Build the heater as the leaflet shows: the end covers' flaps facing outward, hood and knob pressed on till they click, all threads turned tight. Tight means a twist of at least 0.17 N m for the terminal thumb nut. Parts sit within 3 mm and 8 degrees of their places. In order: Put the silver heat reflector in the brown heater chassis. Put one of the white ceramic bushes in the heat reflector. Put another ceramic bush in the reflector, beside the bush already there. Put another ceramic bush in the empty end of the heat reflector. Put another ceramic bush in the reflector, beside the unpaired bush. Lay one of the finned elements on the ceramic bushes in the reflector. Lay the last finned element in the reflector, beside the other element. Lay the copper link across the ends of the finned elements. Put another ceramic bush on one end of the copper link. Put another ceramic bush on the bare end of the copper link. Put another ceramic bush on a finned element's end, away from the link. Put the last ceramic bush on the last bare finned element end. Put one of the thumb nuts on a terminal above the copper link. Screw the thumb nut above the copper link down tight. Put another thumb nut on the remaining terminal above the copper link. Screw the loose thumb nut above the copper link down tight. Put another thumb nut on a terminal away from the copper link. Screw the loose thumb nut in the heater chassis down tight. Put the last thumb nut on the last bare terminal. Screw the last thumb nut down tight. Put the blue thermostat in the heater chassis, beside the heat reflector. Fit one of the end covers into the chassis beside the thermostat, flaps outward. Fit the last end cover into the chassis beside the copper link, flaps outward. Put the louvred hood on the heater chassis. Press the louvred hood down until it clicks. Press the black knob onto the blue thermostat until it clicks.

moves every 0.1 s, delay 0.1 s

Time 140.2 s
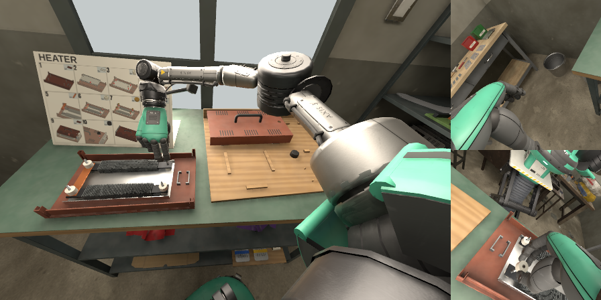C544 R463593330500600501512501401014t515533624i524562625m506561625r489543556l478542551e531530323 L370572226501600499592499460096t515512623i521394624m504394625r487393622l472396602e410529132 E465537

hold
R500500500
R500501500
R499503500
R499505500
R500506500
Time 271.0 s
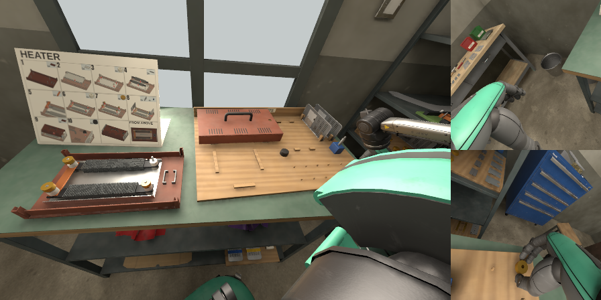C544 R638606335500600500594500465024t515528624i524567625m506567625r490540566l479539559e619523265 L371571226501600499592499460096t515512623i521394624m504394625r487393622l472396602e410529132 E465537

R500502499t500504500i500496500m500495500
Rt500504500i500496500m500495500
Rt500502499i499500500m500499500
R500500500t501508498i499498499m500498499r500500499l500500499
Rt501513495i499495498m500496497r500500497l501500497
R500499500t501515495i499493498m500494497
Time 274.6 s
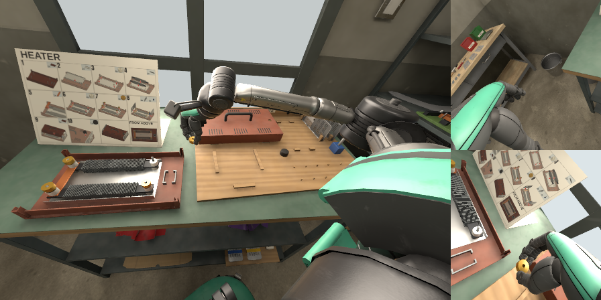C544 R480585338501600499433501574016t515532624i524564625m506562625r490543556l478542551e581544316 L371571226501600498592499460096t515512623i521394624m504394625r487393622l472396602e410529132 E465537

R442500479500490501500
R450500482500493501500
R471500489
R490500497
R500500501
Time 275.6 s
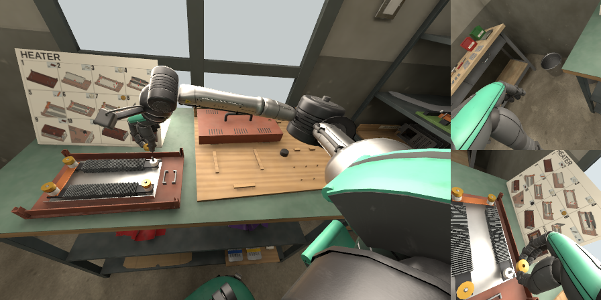C544 R453585328500600499421501561016t515532624i524564625m506562625r490543556l478542551e557549323 L371571226501600499592499460096t515512623i521394624m504394625r487393622l472396602e410529132 E465537

Re502473503
Re502472502
Re502472501
Re499472500
Re498471499
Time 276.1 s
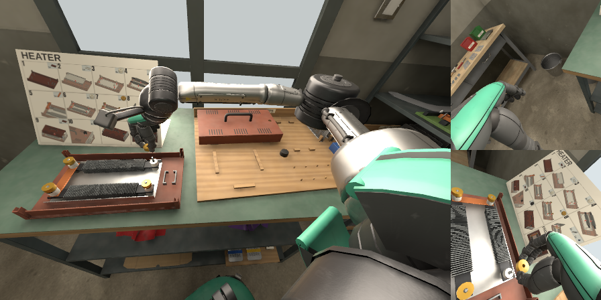C544 R452585328500600499421501561016t515532624i524564625m506562625r490543556l478542551e557537324 L370572226501600499592499460096t515512623i521394624m504394625r487393622l472396602e410529132 E465537

Re497471498
R500499499e499475498
Re498483498
R500499500
hold
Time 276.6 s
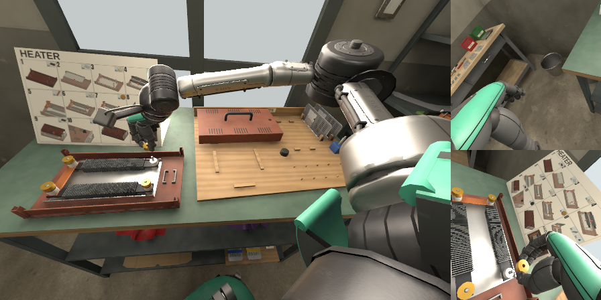C544 R453585328500600499421501562016t515532624i524564625m506562625r490543556l478542551e557523323 L371571226501600498592499460096t515512623i521394624m504394625r487393622l472396602e410529132 E465537

hold
hold
R500514500
R501526500
R502521500500499500500
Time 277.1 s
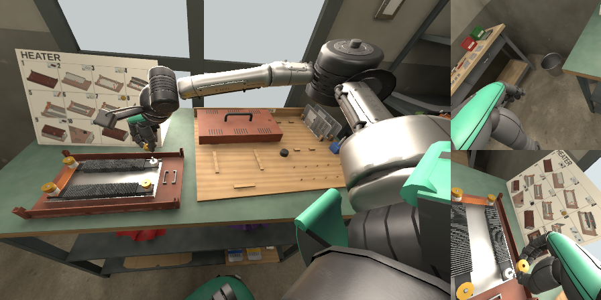C544 R453585329500600499421501562016t515532624i524564625m506562625r490543556l478542551e556524324 L371572226501600499592499460096t515512623i521394624m504394625r487393622l472396602e410529132 E465537

R501507500
hold
hold
hold
hold
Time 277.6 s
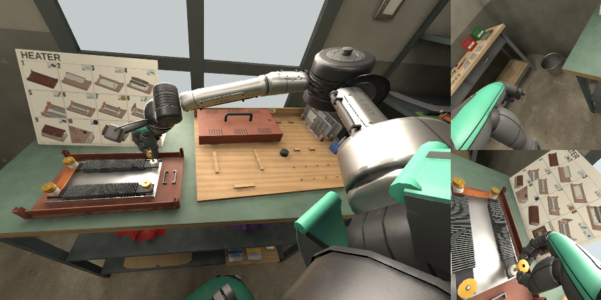C544 R453592328500600499421501561016t515532624i524564625m506562625r490543556l478542551e556526324 L371572226501600499592499460096t515512623i521394624m504394625r487393622l472396602e410529132 E465537

hold
R500500501
R500501501
R500504500
R500505500
R500506500
R501506500
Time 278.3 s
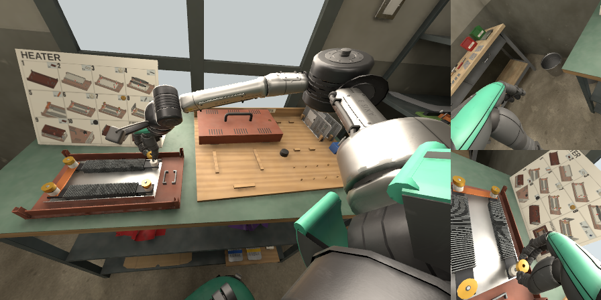C544 R453594329500600499421501561016t515532624i524564625m506562625r490543556l478542551e556527324 L371572226501600499592499460096t515512623i521394624m504394625r487393622l472396602e410529132 E465537

R500499500
R500496500
hold
hold
hold
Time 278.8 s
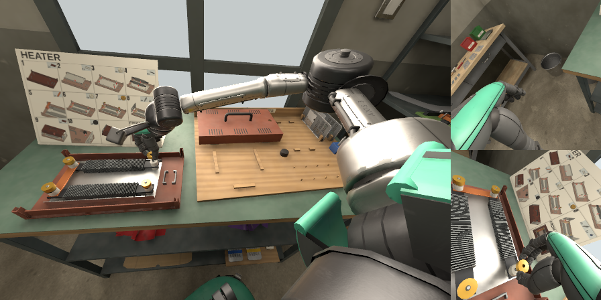C544 R453594329500600499421501561016t515532624i524564625m506562625r490543556l478542551e556527324 L371572226501600499592499460096t515512623i521394624m504394625r487393622l472396602e410529132 E465537

hold
R500497500t502512496
R500494500
R500494500
hold
hold
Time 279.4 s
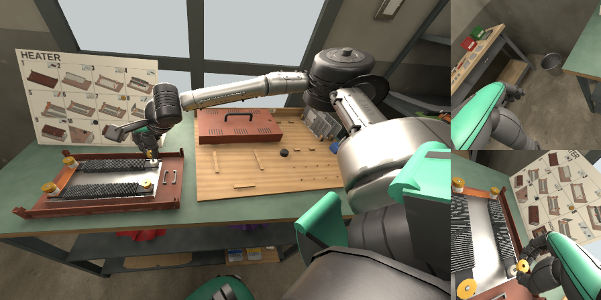C544 R453592329500600499421501561016t515532624i524564625m506562625r490543556l478542551e556527324 L371572226501600499592499460096t515512623i521394624m504394625r487393622l472396602e410529132 E465537

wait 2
R501500500
R501502500
R500504500
R500505500
R500506499
R501506499
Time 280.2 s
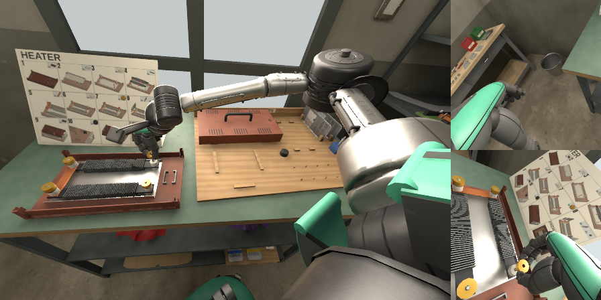C544 R453593329500600499421501561016t515532624i524564625m506562625r490543556l478542551e556527324 L371572226501600499592499460096t515512623i521394624m504394625r487393622l472396602e410529132 E465537

R500506500
R500505500
R500505500
R500505500
hold
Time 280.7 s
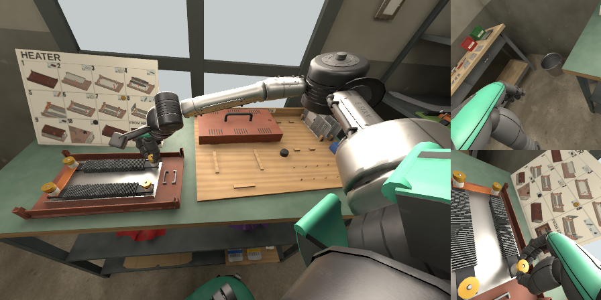C544 R453597329500600499421501561016t515532624i524564625m506562625r490543556l478542551e556529324 L371572226501600499592499460096t515512623i521394624m504394625r487393622l472396602e410529132 E465537

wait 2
Rt500508498i500496499m500497499
R501500500t500501500i500499500m500499500
Rt500499500i500501500m500501500
Rt500498500i500502500m500502500
Rt500498500i500502500m500502500
Rt500498500i500503500m500503500
Rt500496500i500504500m500506500r500498502l500499502
Rt500496500r500499504l500499503
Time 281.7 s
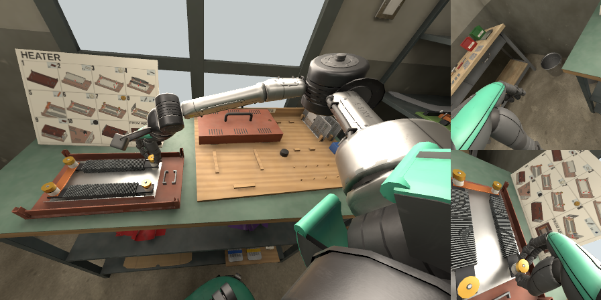C544 R453597329500600499421501561022t515529624i524567625m506564625r490543556l478542551e556529324 L371572226501600499592499460096t515512623i521394624m504394625r487393622l472396602e410529132 E465537

Rr500497505l501498506
R498499499t500498500r500499506l500499504
R488498498
R479498499501500500500r500500504l500500502
R477498504
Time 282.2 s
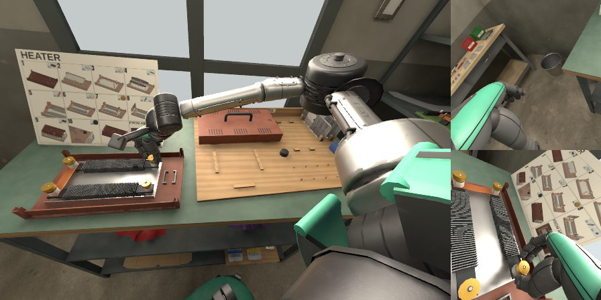C544 R451597328500600499421501561030t515524624i524570625m506570625r490540563l478540556e554529324 L370571226501600499592499460096t515512623i521394624m504394625r487393622l472396602e410529132 E465537

R481499510r500500502
R490499517l501500502
R499499521t498506499r500500501
R510499519
R519500512t493503500l500499501
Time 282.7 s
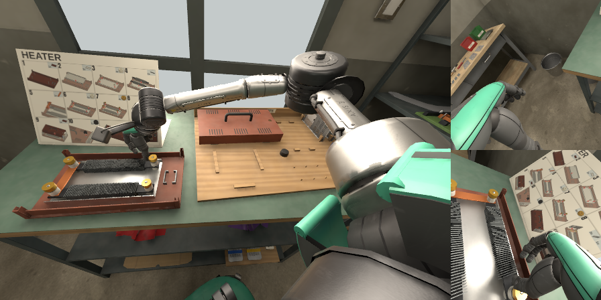C544 R444597333501600500421501561031t520524624i524570625m506570625r490540566l479540559e547529325 L371572226501600499592499460096t515512623i521394624m504394625r487393622l472396602e411529132 E465537

R521500500t496499500
R518501490t496496501
R509500483t499495501
R500500481t501495501
R490499484t503496501e490496501
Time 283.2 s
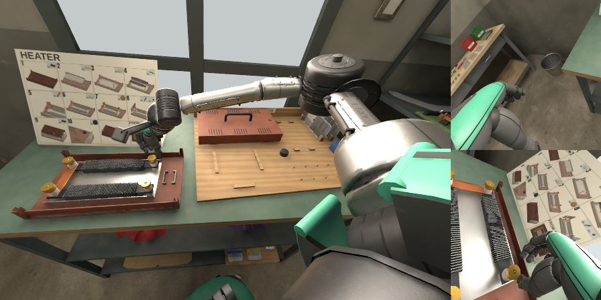C544 R452597333500600500421500561028t510527624i524570625m506570625r490540566l478539560e555529324 L370571226501600499592499460096t515512623i521394624m504394625r487393622l472396602e410529132 E465537

R483499489t506498500e483497501
R480500499t507501500e482498501
R481499509t507505500
R489500517t504508499
R498499521t501509499
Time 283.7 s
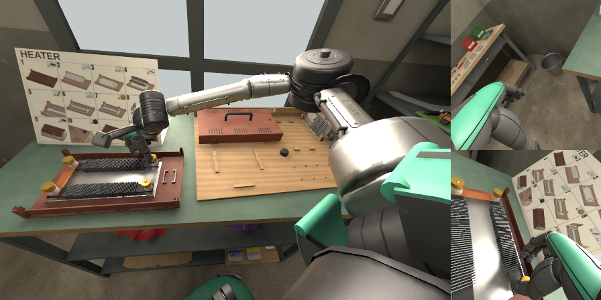C544 R446597329500600500420500561038t515516625i524570625m506570625r490540566l478539560e547528325 L371571226501600499592499460096t515512623i521394624m504394625r487393622l472396602e410529132 E465537

R510500518t498507499
R518500512t496503500
R520500500t495500500
R518501490t494495501
R510501483500500500500t496492501
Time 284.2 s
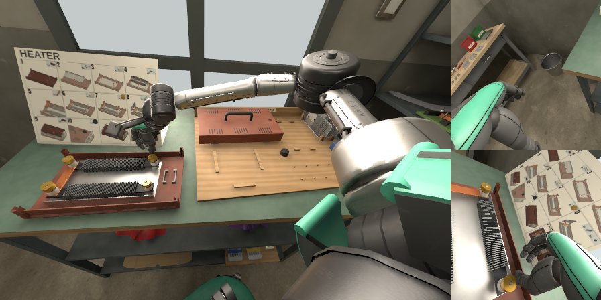C544 R449596336500600500421500561022t517533623i524570625m506570625r490540566l478539560e553528324 L371571225501600499592499460096t515512623i521394624m504394625r487393622l472396602e411529132 E465537

R501501480t499488502
R491501482t503489502
R483500488t507492502
R480500498t508498501
R481500508t507503500
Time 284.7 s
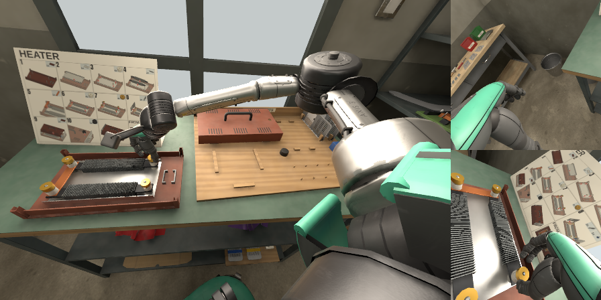C544 R450597329500600500421500561036t509519624i524570625m506570625r490540566l478539560e551528324 L371571225501600499592499460096t515512623i521394624m504394625r487393622l472396602e410529132 E465537

R489500517t504506500
R499499521t501507499
R510499518t497506499
R519500511t494504499
R521501501t492500500e520498499
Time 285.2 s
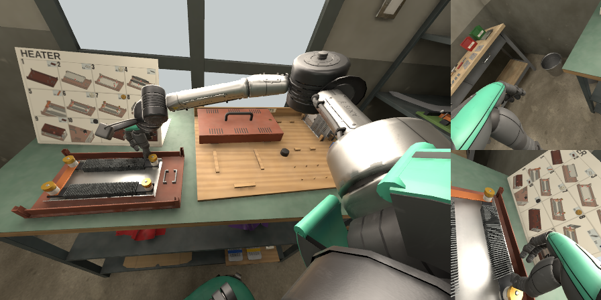C544 R445596335500600500421500561029t523525624i524570625m506570625r490540566l478539560e549529325 L371571226501600499592499460096t515512623i521394624m504394625r487393622l472396602e411529132 E465537

R519501490t492496501e517496498
R511501482t494492502
R502501479t498490502
R491502482t502490502
R483500488t506493501
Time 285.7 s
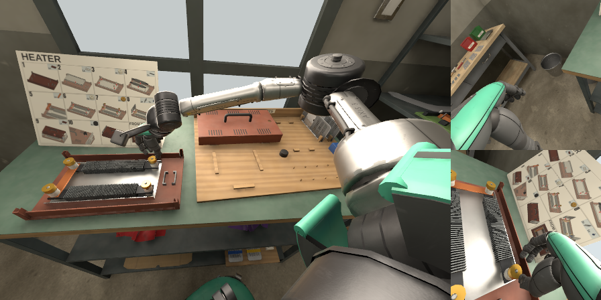C544 R451597333500600501421500561026t509529623i524570625m506570625r490540566l478539560e554529324 L370572226501600499592499460096t515512623i521394624m504394625r487393622l472396602e410529132 E465537

R480500498t508498501
R482500507t508504500
R489500516t505508499
R498499521t502511499
R509499518t498511499
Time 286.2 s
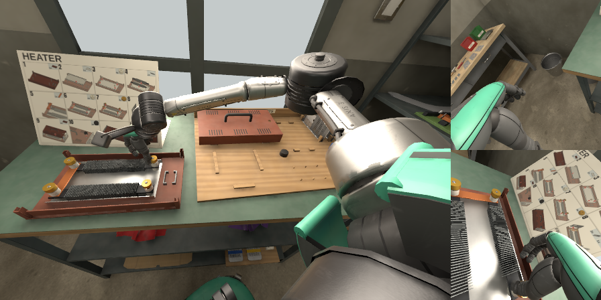C544 R444598332501600500421500561040t519515625i524570625m506570625r490540566l478539560e547530325 L370572226501600499592499460096t515512623i521394624m504394625r487393622l472396602e410529133 E465537

R519500513t494508499
R522501501t492502500
R519501491t492497500
R511501482t494493501
R503501479t498490502
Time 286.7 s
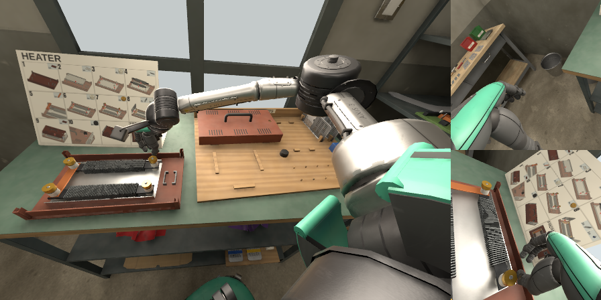C544 R451598335500600500421500561021t514533622i524570625m506570625r490540566l478539560e554530324 L370572226501600499592499460096t515512623i521394624m504394625r487393622l472396602e410529132 E465537

R500500484t501490502
Rt505492502
Rt506496501
Rt503500500
R499500500t502502499
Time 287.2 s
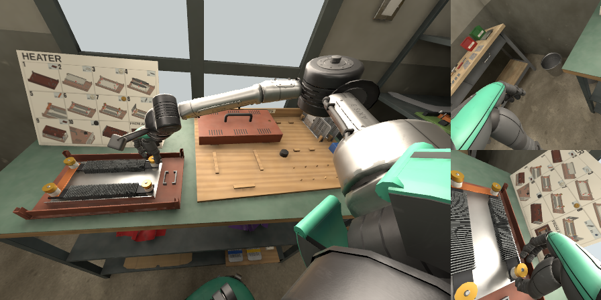C544 R452598330500600500421500561034t513521625i524570625m506570625r490540566l478539560e555530325 L370572226501600499592499460096t515512623i521394624m504394625r487393622l472396602e410529132 E465537

R492500497
R484500496t500502500
R480500501t501503500
R482500509t501505500
R490500517t500507499e491498500
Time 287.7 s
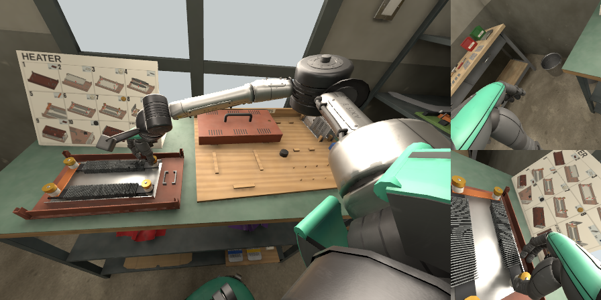C544 R446598329500600500421500561036t515518625i524570625m506570625r490540566l478539560e549530325 L370572226501600499592499460096t515512623i521394624m504394625r487393622l472396602e410529133 E465537

R500501521t499507499e500498500
R511501518t497504499
R519500510t497501500
R520500499t497499500
R517500490t498497501
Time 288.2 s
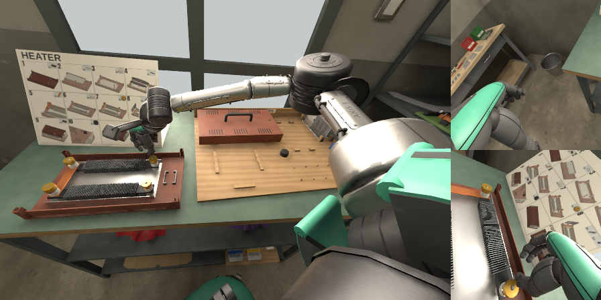C544 R447598336500600500421500561026t515529623i524570625m506570625r490540566l478539560e551529325 L371572226501600499592499460096t515512623i521394624m504394625r487393622l472396602e410529132 E465537

R509500483t499494501
R500500480t501492502
R491500482t504492502
R483500487
R480500498t508500501
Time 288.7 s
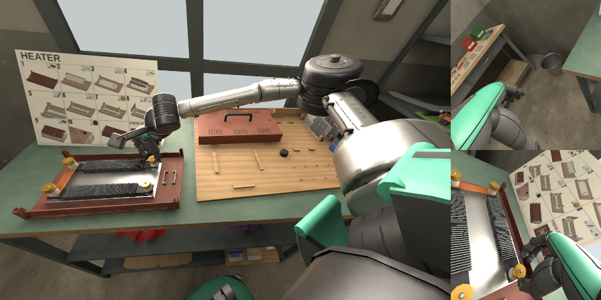C544 R450598330500600500421500561033t509521624i524570625m506570625r490540566l478539560e553530324 L370572226501600499592499460096t515512623i521394624m504394625r487393622l472396602e410529132 E465537

R481500508t507504500
R489500517t504507499
R498500521t501508498
R510500517t498506499
R518500511t495503499
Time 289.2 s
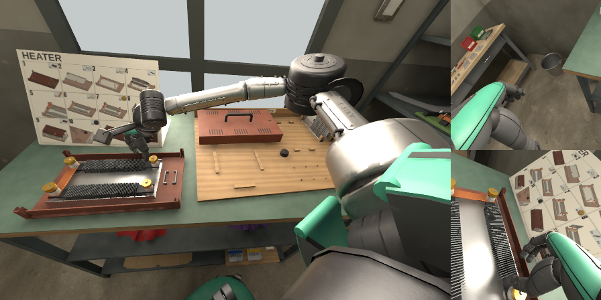C544 R444598334500600500421500561032t522523625i524570625m506570625r490540566l479539560e547530325 L371572226501600499592499460096t515512623i521394624m504394625r487393622l472396602e411529132 E465537

R521500500t493500500
R518501490t492495501
R511501482t494491502e507496499
R502501479t498489502e499497500
R491501481t502488502e490499501
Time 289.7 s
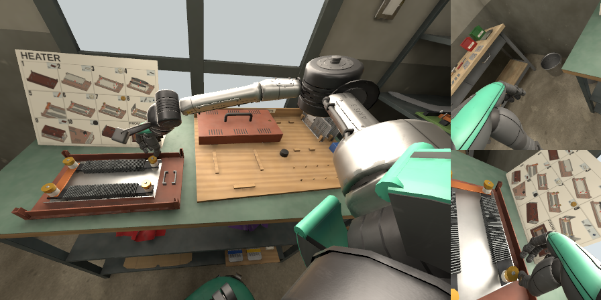C544 R451598333500600501421500561023t511532623i524570625m506570625r490540566l479539560e554529324 L370572226501600498592499460096t515512623i521394624m504394625r487393622l472396602e410529132 E465537

R483501486t507490502
R479499497t508497501
R481500508t507502500
R489500517t504505500
R499500521t502506499
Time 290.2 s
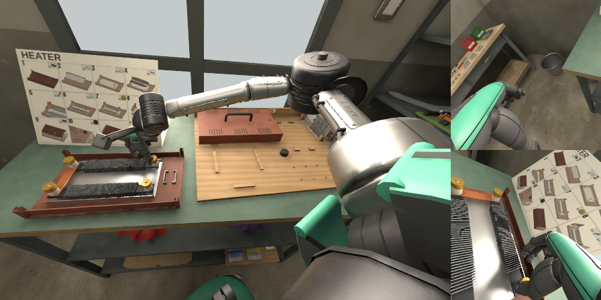C544 R445598330500600500421500561038t516516625i524570625m506570625r490540566l479539560e547529325 L371572226501600499592499460096t515512623i521394624m504394625r487393622l472396602e411529132 E465537

R511500518t498506499
R520500512t494505499
R522501500t493501500
R520501490t493496501
R512501482t494491502
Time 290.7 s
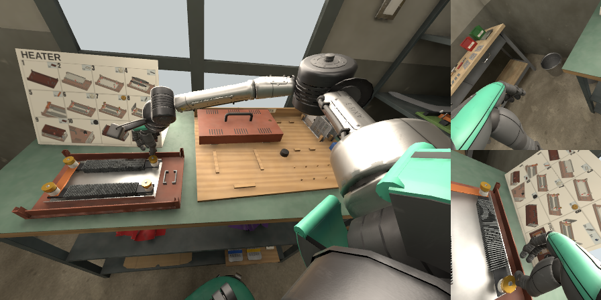C544 R449597336500600500421500561022t518532622i524570625m506570625r490540566l479539560e552530324 L371572226501600499592499460096t515512623i521394624m504394625r487393622l472396602e411529132 E465537

R504500478t498490502
R500501483t501487503
Rt506484504
Rt510489502
Rt506497500
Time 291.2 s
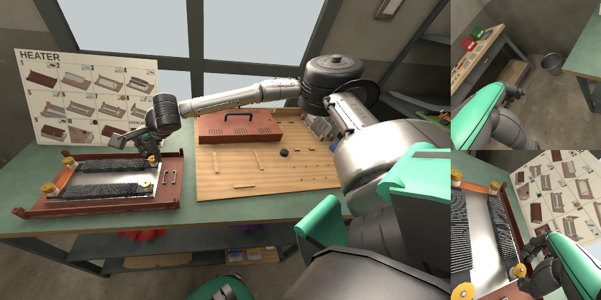C544 R451598330500600500421500561033t511521625i524570625m506570625r490540566l479539560e554530324 L371572226501600498592499460096t515512623i521394624m504394625r487393622l472396602e410529132 E465537

R501500499t502503499
R502500498t500506499
R504499497t499506499i500498500m500498500
Rt499509500i500492500m500492500
R502500499t500512500i500489500m500489500
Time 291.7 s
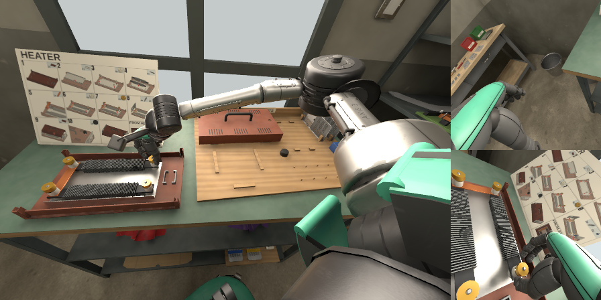C544 R452598329500600500421500561032t515522624i524570625m506569625r490540566l479539560e555530324 L371572226501600499592499460096t515512623i521394624m504394625r487393622l472396602e410529132 E465537

R500501500t500511500i500493500m500495500
R500502500t500501500i499495500m500501500
Rt500507498i499497499m500496498
Rt502520493i498491497m499489496r500500497l501501498
Rt504531487i497486494m499484493
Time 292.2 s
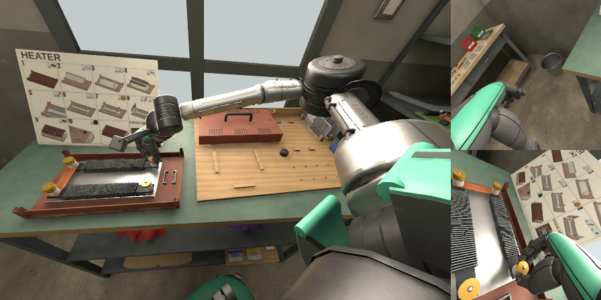C544 R452598329500600500421500561018t515529625i524561626m506563625r490540566l479539560e555530324 L371572226501600499592499460096t515512623i521394624m504394625r487393622l472396602e410529132 E465537

Rt504534485i497485494m499484493r500500497l501500497
R500501500500501500500t504534485i497484494m500483493r500500497l501500497
R500500500500508500500r500500497
R499500500500516500500t504533485r500500497l500500498
R499501500500520500500t504531486m499484492r500500497l500500498e485497501
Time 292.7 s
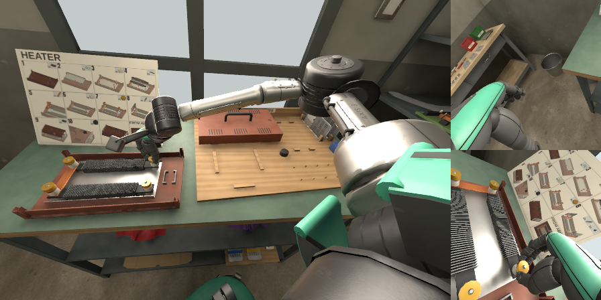C544 R453598328500600500425500567015t514531624i524561625m507562625r490540561l479539555e555530325 L371572226501600499592499460096t515512623i521394624m504394625r487393622l472396602e410529132 E465537

R500501500500520500500t505529488i498486495m498485493l500500498
R500501500500520500500t507527490i498488496m498486494r500501497l500501498
R500501501500520500500t508525491i498490496l500501498
R500500501500521499500t509524492
R500500501500521499500t510523492i497491497m500487494r499501499l500501499
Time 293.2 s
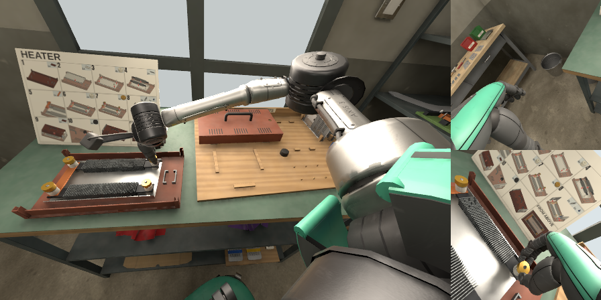C544 R452598328500600500454499589014t510531624i525559625m506562626r491541557l479540552e547529325 L371571226501600499592499460096t515512623i521394624m504394625r487393622l472396602e410529132 E465537

R501501501500520500500t510522492l500501499
R501500501500519500500i497492497r499501499
R501500500500515500500t511522493r500502499l500501499
R501501500500510500500
R501500500500508500500t512524491i498489496
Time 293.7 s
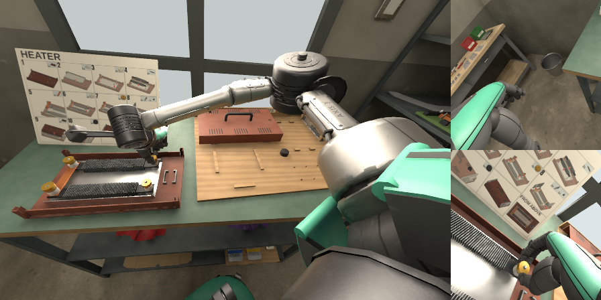C544 R452598328500600501483499599015t510531624i524560625m507562625r490542556l478542551e539530324 L371571226501600499592499460096t515512623i521394624m504394625r487393622l472396602e411529132 E465537

R501500500500508499500
R500500500500507499500t512526490m498487494
R499500500500507500500t513527489i497487495m498486493
R499500500500507500500t513528489
R500500500500507500500t514528489m500486494
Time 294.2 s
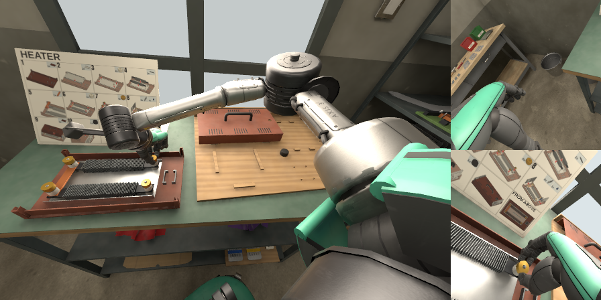C544 R453598329501600501496499600014t511531624i525560625m505561625r490543556l478542551e535530324 L371571226501600499592499460096t515512623i521394624m504394625r487393622l472396602e410529132 E465537

R500500500500507500500i496486495
R500500500500507500500
R499500500500507500500t515527489
R499500500500507500500
R500500500500499500500t516526490i497487495
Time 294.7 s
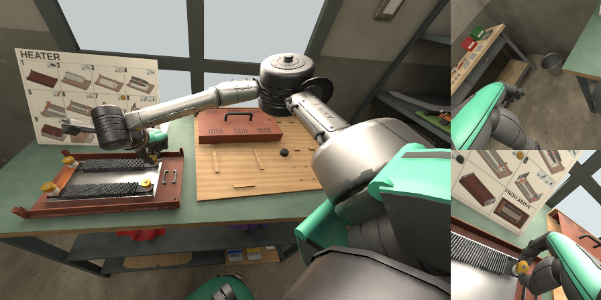C544 R453598329501600501507499600015t511531624i524560625m507562625r490543556l478542551e532531323 L371571226501600499592499460096t515512623i521394624m504394625r487393622l472396602e410529132 E465537

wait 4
R499499500t513522492i498489496m499489495
Rt505508498i499496498m499496498
R499498500t500499500i500501500m500501500
Rt500499500m500501500
R500498500t501498500i500502500m500502500
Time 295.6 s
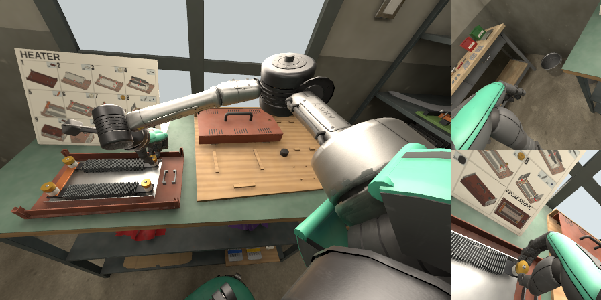C544 R453598329501600501505499600017t511530624i524561625m507562625r490543556l478542551e533531323 L371571226501600499592499460096t515512623i521394624m504394625r487393622l472396602e410529132 E465537

Rt502498500i500502500m500502500
Rt502496500i500505500m500505500r500500501l500500501
Rt503494500i500507500m500506500r500498504l500498504
Rt503496500r500499503l500499503
Rt502499500r500498506l500499504
